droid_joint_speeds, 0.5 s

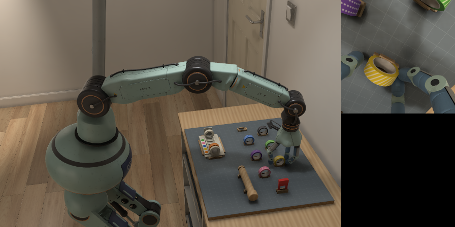R joints -1 61 45 0 65 -14, 660 15 42, 0 1 -100, 97 25 0, 34, tips 0 -58 146, 7 4 147, -7 4 147. Torso joints 239. Base. Camera 416 -1188 1041, -13 83 -55, 99 12 -6

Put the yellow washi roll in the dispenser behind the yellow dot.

[0.00, 0.00, 0.00, 0.00, 0.00, 0.00, 0.91, 0.000, 0.024, 0.000, -0.006, -0.003, -0.004, 0.006, -0.004, -0.003, 0.000, 0.000, 0.000, 0.000]
